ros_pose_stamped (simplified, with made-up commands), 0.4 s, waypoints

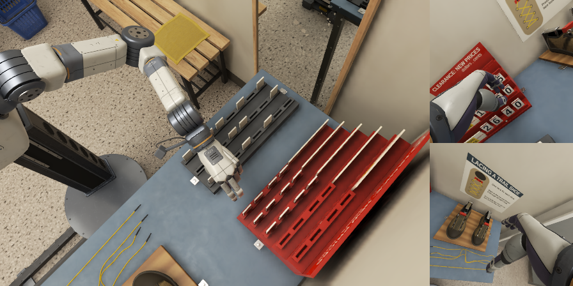R 498 6 506, 0 0 -100, 100 0 0, 96, tips 15 -12 123, 21 106 124, 4 106 125, -13 107 122, -28 104 102. L 509 491 155, 42 2 -91, -91 -4 -42, 19, tips 16 -43 123, 21 -79 127, 4 -75 125, -9 -33 67, -20 -33 62. Base. Camera 713 439 990, -37 10 -92, 55 82 -13
right_pose: {position: {x: 0.4978, y: 0.0062, z: 0.5063}, orientation: {x: -0.707, y: -0.707, z: 0.000, w: 0.002}}
right_gripper: {position: 0.0960}
right_thumb: {thumb_x: 0.0149, thumb_y: -0.0120, thumb_z: 0.1231}
right_index: {index_x: 0.0211, index_y: 0.1056, index_z: 0.1242}
right_middle: {middle_x: 0.0039, middle_y: 0.1063, middle_z: 0.1253}
right_ring: {ring_x: -0.0125, ring_y: 0.1067, ring_z: 0.1216}
right_little: {little_x: -0.0281, little_y: 0.1044, little_z: 0.1022}
left_pose: {position: {x: 0.5087, y: 0.4906, z: 0.1553}, orientation: {x: -0.706, y: 0.674, z: -0.147, w: 0.157}}
left_gripper: {position: 0.0189}
left_thumb: {thumb_x: 0.0159, thumb_y: -0.0434, thumb_z: 0.1233}
left_index: {index_x: 0.0209, index_y: -0.0792, index_z: 0.1269}
left_middle: {middle_x: 0.0036, middle_y: -0.0754, middle_z: 0.1254}
left_ring: {ring_x: -0.0093, ring_y: -0.0326, ring_z: 0.0669}
left_little: {little_x: -0.0198, little_y: -0.0335, little_z: 0.0624}
base: {forward: 0.0000, left: 0.0000, turn_left: 0.000}

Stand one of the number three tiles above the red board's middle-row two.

right_pose: {position: {x: 0.4976, y: 0.0063, z: 0.5063}, orientation: {x: -0.707, y: -0.707, z: 0.000, w: 0.001}}
left_pose: {position: {x: 0.4206, y: 0.4731, z: 0.1001}, orientation: {x: -0.706, y: 0.673, z: -0.151, w: 0.158}}
left_gripper: {position: 0.0187}
left_thumb: {thumb_x: 0.0157, thumb_y: -0.0430, thumb_z: 0.1236}
left_index: {index_x: 0.0210, index_y: -0.0791, index_z: 0.1270}
left_middle: {middle_x: 0.0035, middle_y: -0.0757, middle_z: 0.1255}
left_ring: {ring_x: -0.0096, ring_y: -0.0326, ring_z: 0.0671}
left_little: {little_x: -0.0185, little_y: -0.0341, little_z: 0.0627}
base: {forward: 0.0000, left: -0.0001, turn_left: 0.000}
